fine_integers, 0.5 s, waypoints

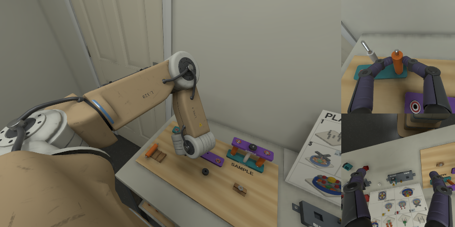R 337 -232 308, 0 0 -100, 0 100 0, 126, tips 0 -74 146, 0 74 147. L 488 330 80, 79 34 -51, 38 -93 -3, 15, tips 0 15 145, 0 -16 146. Base. Head 48 39. Camera 81 64 550, 52 58 -62, 75 -67 0
33716,-23183,30795,0,-31390,-4,12610,0,-7440,14612,0,7364,14674,48788,32995,7967,-25127,-4719,-14291,1486,0,1506,14471,0,-1640,14574,0,0,0,8413,6732

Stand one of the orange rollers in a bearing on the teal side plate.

33724,-23173,30798,2,-31392,8,12610,0,-7436,14613,0,7361,14675,48782,33021,7837,-25146,-4738,-14269,3140,0,2412,14550,0,-2438,14617,-3,9,1,8409,6732
